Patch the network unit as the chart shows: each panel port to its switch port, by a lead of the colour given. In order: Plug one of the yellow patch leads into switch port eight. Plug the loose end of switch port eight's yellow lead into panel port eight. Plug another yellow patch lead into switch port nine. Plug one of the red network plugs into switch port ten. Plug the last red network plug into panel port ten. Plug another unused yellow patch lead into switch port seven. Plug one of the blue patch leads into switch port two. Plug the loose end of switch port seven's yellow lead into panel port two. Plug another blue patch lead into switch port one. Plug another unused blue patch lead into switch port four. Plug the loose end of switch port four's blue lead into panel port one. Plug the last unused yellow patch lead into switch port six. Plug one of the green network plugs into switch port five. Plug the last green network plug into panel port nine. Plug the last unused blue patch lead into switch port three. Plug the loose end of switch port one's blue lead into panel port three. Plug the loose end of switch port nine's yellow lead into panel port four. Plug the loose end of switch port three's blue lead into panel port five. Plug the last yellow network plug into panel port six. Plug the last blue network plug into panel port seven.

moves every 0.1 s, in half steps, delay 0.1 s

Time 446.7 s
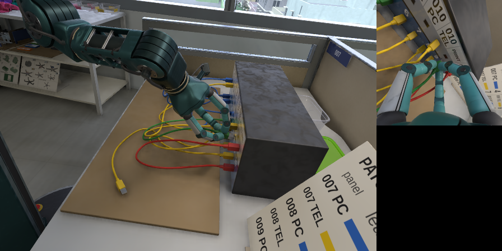C535 R523581361572569492524464410007t500485652i505503651m487507652e428532382

Rt499510495m510489493
Rt499510495m510489493
Rt499510495m510489493
Rt499510495m510489493
Rt499510495m510489493
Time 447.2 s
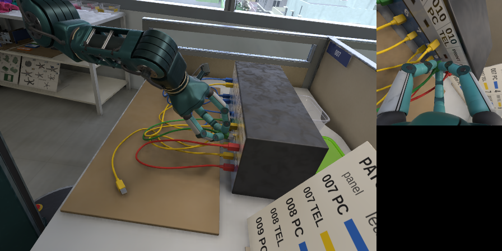C535 R523581361572569492524464410007t500485652i505503651m487507652e428532382

Rt499510495m510489493
Rt499510495m510489493
R500502500500500497500t499510495m510489493
R502502501499500492500t499510495m510489493
R502504501497500488500t499510495m510489493
R503504500497498485500t499510495m510489493
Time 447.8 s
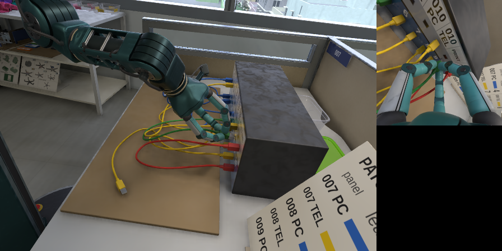C535 R523581361575566492523463410007t500485652i505503651m487507652e427532382

R503504500497498485500t499510495m510489493
R503502500498500486500t499510495m510489493
R503502500499500489500t499510495m510489493
R504502498t499510495m510489493
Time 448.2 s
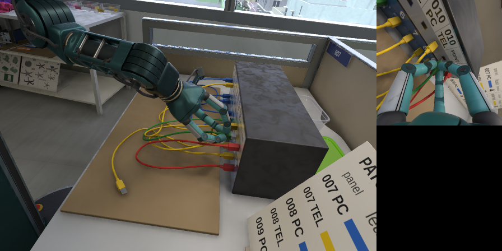C535 R524581361581557491519459411007t500485652i505503651m487507652e424533383

R508500499500500497500t499510495m510489493
R511500499t500508497i493496496m511494495
R511500499
R510500497t500509496i492496495m511493494
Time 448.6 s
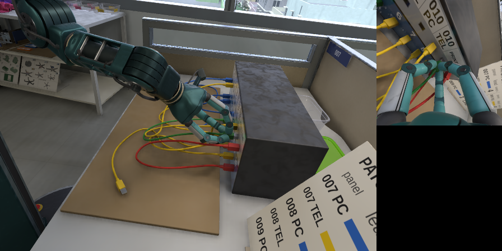C535 R526581361583556491518459411007t500485652i505503650m487507652e425533383

R510500497t500511495i491495494m513492493
R508502499t500512494i490494493m515491491
Ri489494493
Rt500512494
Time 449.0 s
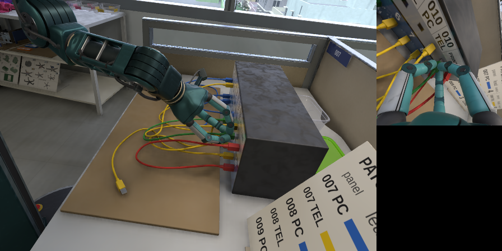C535 R526581361583556491518459411006t500485652i504502650m487507652e426532382

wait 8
Rt500514493i488493492m517490490
R507502498
R508502499i487493491m518490489
R511502499
hold
hold
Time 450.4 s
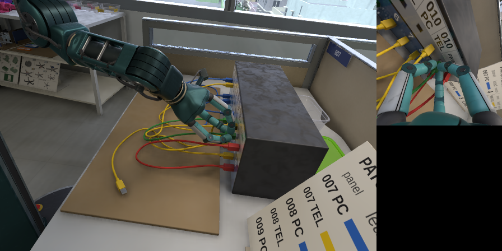C535 R527581361583556491518458411006t500485652i503502649m487507652e426532382

hold
R503502500t500507496i494496496m509495495
R500502500t500499500i499500500m501500500
R494504501i501500500m499500500
R490506500t500499500i502501500m499501500
R489506501t500499500i502501500m498501500
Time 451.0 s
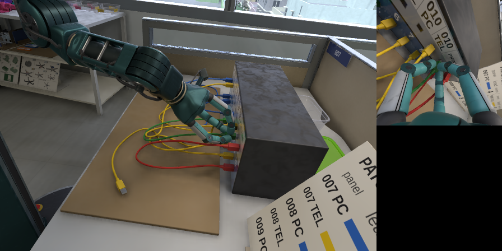C535 R527581361583556491518458411008t500483653i504502650m486508653e426532383

R486508502t500501500i500500499m501500500
R486508502500502500500t500498500i502501500m497502500
R486508502t500497499i501501499
Rt500498499
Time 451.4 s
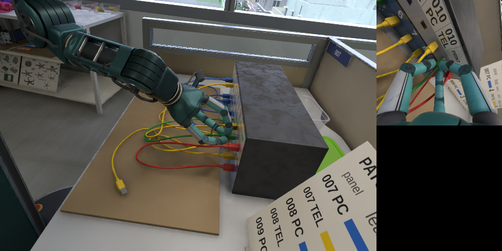C535 R524582361583555491518458411012t500482653i508504651m486508652e424533383

Rt500501500m498501500
Ri503502502m501500501
Rt500504501i504502502m503498501
R500502500t500505500
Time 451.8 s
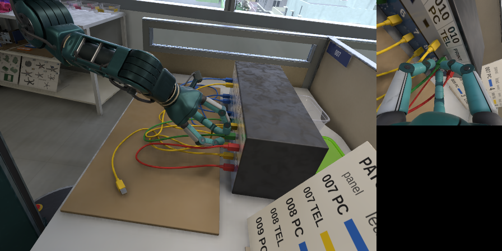C535 R523583361583556490518458411016t500482652i511506651m485509652e423533384

Rt500505500m504497500
Rt500505500m505497500
Rt500505500m505497500
Rt500500499m505497500
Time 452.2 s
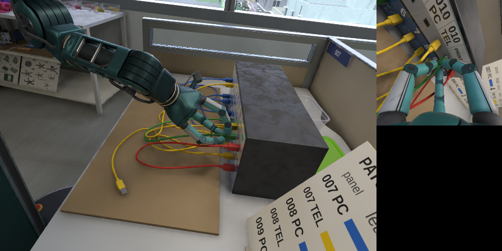C535 R523583361582556490518458411010t500487653i513508652m489506653e423533384

Rt500504498i496498498m505497497
Rt500510495i490494495m511494493
Rt500513494i487492493m514492491
hold
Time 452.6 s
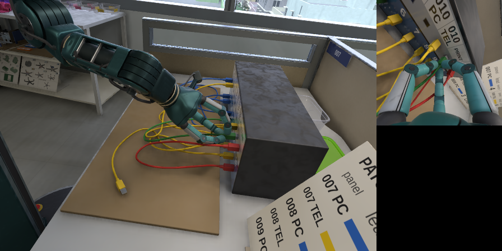C535 R523583361583556490518458411007t500488652i512507652m491505653e423533384

Rt500513494i486492493m515491491
Rt500514493i485491491m516490489
Rt500515492i483490490m518490488
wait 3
R503500500
R507500501
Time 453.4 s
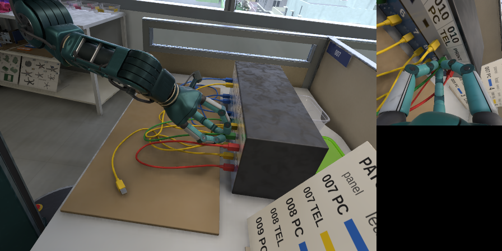C535 R523583361583555490517458411006t500489652i511507652m491505653e423533384

R511498499
R514498498
R517498498
R522498497
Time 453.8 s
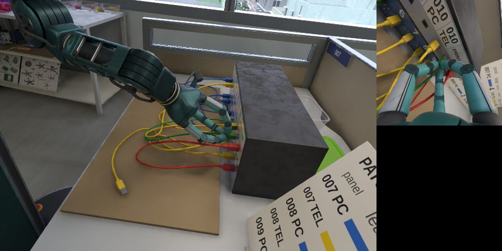C535 R524583361583556490518459411006t500489652i511506651m491505652e423533384

R524496496
R524496496
hold
hold
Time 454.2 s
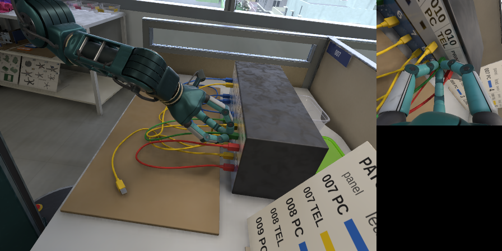C535 R525582361582556491518459411006t500489652i510506651m491505652e425533383

hold
R510500497
R504502498
R500502500
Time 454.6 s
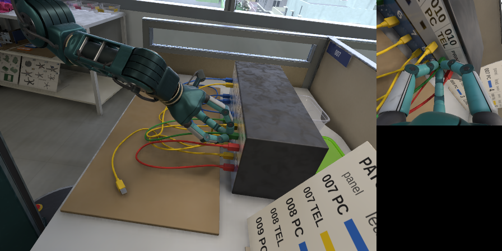C535 R525582361582556491518459411006t500489652i510506651m491505652e425533383

R500502500i485491490
R500502500t500510495i489494494m512493492
Rt500500498i498499498m502499497
R500502500t500494500i504502501m494503500
Rt500493500i505503501m493504500
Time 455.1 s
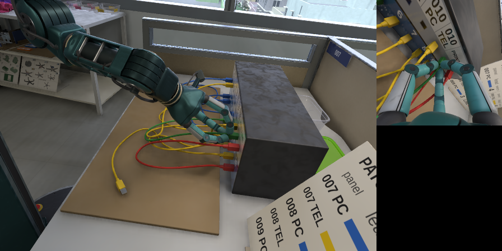C535 R525582361583555490517458411007t500488652i511506651m491505652e424533383

Rt500494501i505503502m493504501
Rt500498501i503502501m495503501
Rm496502501
R497500500i500500499
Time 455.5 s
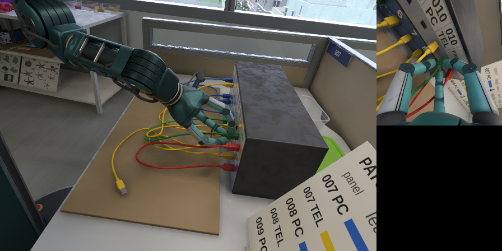C535 R525583361583556490518458411020t500482653i516509653m484509652e424533383

R494500501i499500500
R492498501t500498499i502501500m496502500
R486490502
R478478503t500498500m496502500
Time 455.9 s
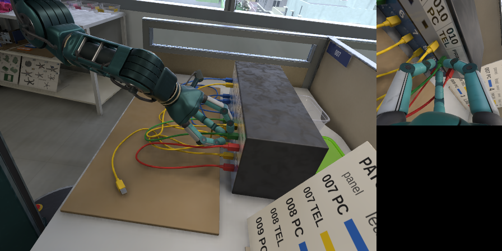C535 R524582361583556490518458411022t500481652i516509653m482510652e423533384

R472460503
R472446503m499501500
R478450503m502499500
R486466502
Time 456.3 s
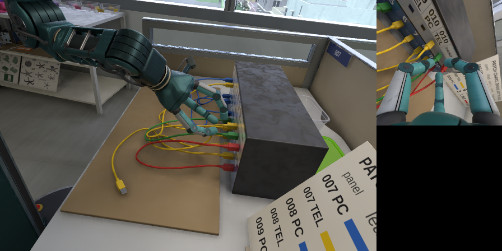C535 R518573362582556490518458411026t500480653i518510653m479512652e418534386

R494482501m502499500
R500492500
hold
hold
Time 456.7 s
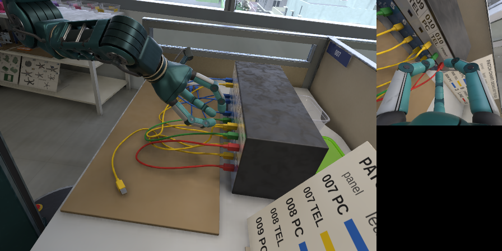C535 R517570362582556490518459411025t500480653i518510653m482511652e417535387

hold
R498500499
R495500496m501500500 B502500500
R491500495 B505500500
R488500493 B508500500
R486500489 B510500500
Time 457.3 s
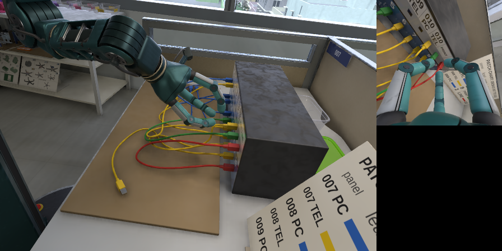C535 R516570362583556490518459411025t500480653i518510653m482510652e417535387

R483500486 B512500500
R478500485 B513500500
R477500484 B515500500
R475502483 B515500501
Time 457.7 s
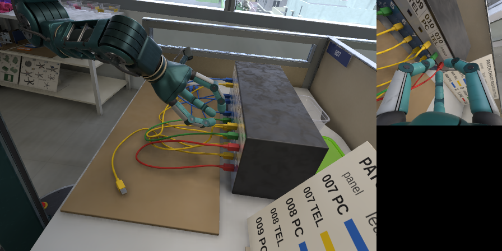C535 R517570361583556490518458411024t500480653i518510653m482510652e419535391

R475502483 B515500501
R475500483 B515500500
R478498483 B515500500
R480500484 B513500500
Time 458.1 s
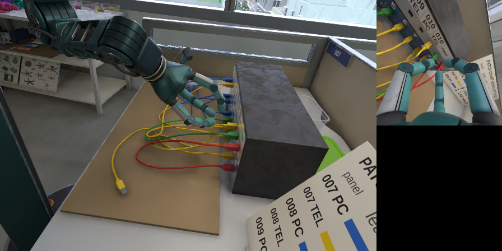C535 R516570362583556491518459411024t500480653i518510653m482510652e422535395

R483500486 B511500500
R485500490 B509500500
R488500493 B507500500
R492500494 B505500500
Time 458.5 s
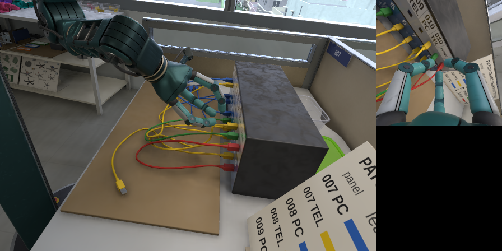C535 R517570362583556491518458411024t500480653i518510653m482510652e426535398

hold
R498500499
hold
hold
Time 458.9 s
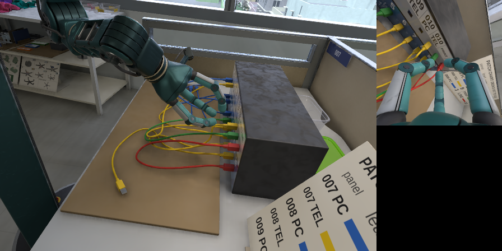C535 R517570362583556491518458411024t500480653i518510653m482510652e426535399

hold
hold
R503498522499492502500
R506496548496484502500
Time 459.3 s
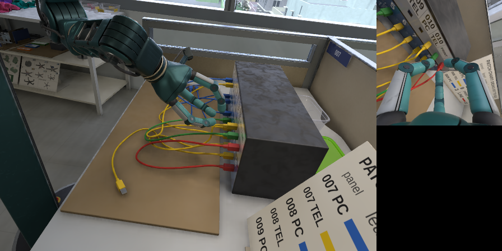C535 R517570362583556490518458411024t500480653i518510653m482510652e426535399

R508496577496474502500
R507496597495466503500
R504498608495462503500
R503498609495462503500
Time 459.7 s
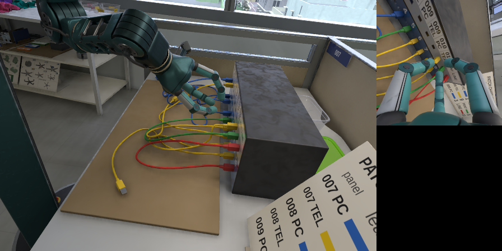C535 R518569377582557503534456417024t500480653i518510653m482510652e425535401

R503496609495460503500
R504494608493460502500
R504490608494460501500
R504490608494460501500
